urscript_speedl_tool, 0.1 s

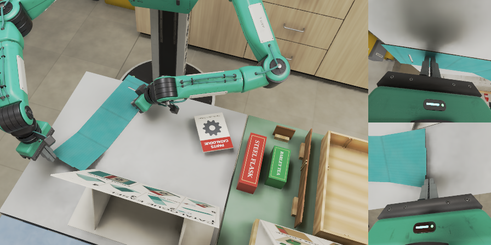R -376 1008 531, 22 97 -6, -32 2 -95, 2. L -128 1036 778, -54 78 32, -52 0 -86, 5. Base. Camera 1053, 4 83 56, 100 -5 0

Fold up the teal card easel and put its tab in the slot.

speedl(in_tool([0.017, -0.043, -0.060, 0.16, 0.21, 0.58]), a=5) # right
rq_move(240) # right
speedl(in_tool([-0.003, 0.001, 0.002, 0.00, 0.00, 0.00]), a=5) # left
rq_move(238) # left
set_base([0.000, 0.000, 0.00])
